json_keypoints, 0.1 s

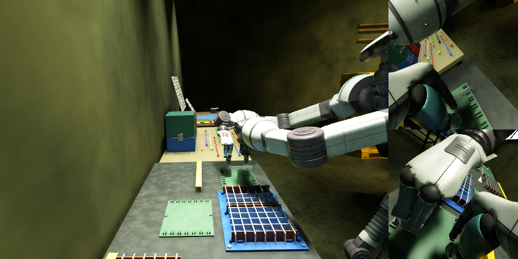R 731 -292 91, 0 8 -100, 0 100 8, 1, tips 21 43 153, 24 74 155, 8 55 93. L 632 -291 92, -1 -7 -100, 2 100 -7, 1, tips 22 -43 153, 24 -74 155, 9 -54 93. Base. Camera 869 1078 558, 3 -98 -20, -100 -3 -4
{"right": {"points": [730.6, -300.8, 210.5, 731.1, -302.1, 90.0, 731.2, -281.3, 91.6], "thumb": [21.1, 42.8, 153.4], "index": [23.8, 73.6, 155.2], "middle": [8.3, 54.5, 92.6]}, "left": {"points": [633.3, -282.0, 211.4, 632.6, -280.4, 91.0, 632.3, -301.0, 92.5], "thumb": [21.7, -43.1, 152.7], "index": [24.1, -73.8, 154.7], "middle": [8.8, -54.5, 92.6]}, "base": [0.0, 0.0, 0.000]}

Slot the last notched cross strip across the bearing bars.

{"right": {"points": [732.4, -354.7, 206.5, 732.4, -356.8, 86.1, 732.5, -336.0, 87.5], "thumb": [21.3, 42.9, 153.4], "index": [23.5, 73.5, 155.2], "middle": [8.0, 54.7, 92.3]}, "left": {"points": [632.9, -336.3, 207.4, 633.2, -335.1, 86.9, 632.9, -356.1, 88.5], "thumb": [21.7, -43.6, 152.7], "index": [23.8, -74.0, 154.7], "middle": [8.0, -54.2, 93.0]}, "base": [0.0, 0.1, 0.000]}
